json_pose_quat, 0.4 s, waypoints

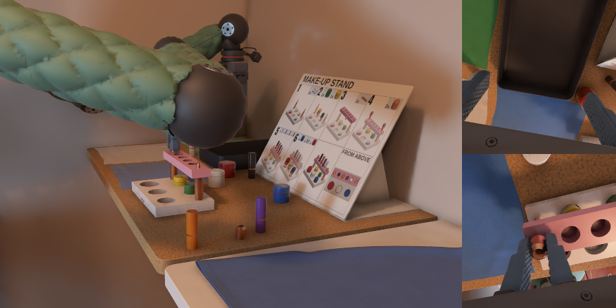R 623 -18 110, 0 0 -100, 0 -100 0, 19. L 860 175 174, 0 0 -100, 0 -100 0, 110. Base. Camera 282 -1177 354, 38 90 -22, 92 -39 0
{"right": {"position": [0.623, -0.018, 0.110], "rotation": [0.001, -1.000, -0.001, -0.001], "gripper": 0.019}, "left": {"position": [0.860, 0.175, 0.174], "rotation": [0.001, -1.000, 0.000, 0.001], "gripper": 0.110}, "base": [0.000, 0.000, 0.000]}

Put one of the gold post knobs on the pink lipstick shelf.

{"right": {"position": [0.623, -0.019, 0.115], "gripper": 0.000}, "left": {"position": [0.859, 0.175, 0.174]}}
